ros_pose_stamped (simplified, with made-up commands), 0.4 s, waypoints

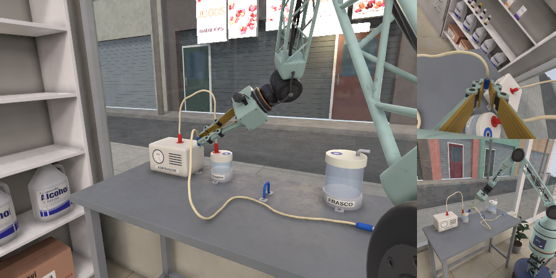R 617 -609 206, 82 15 -56, 49 -70 53, 16. Base. Camera 136 188 435, 49 -84 -24, -87 -50 -3
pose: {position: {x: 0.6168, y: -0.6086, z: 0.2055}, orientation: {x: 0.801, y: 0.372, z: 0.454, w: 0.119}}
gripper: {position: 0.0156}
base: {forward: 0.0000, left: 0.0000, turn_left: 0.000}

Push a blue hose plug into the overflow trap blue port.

pose: {position: {x: 0.5805, y: -0.6878, z: 0.1953}, orientation: {x: 0.869, y: 0.157, z: 0.465, w: 0.053}}
gripper: {position: 0.0000}
base: {forward: 0.0000, left: -0.0001, turn_left: 0.000}
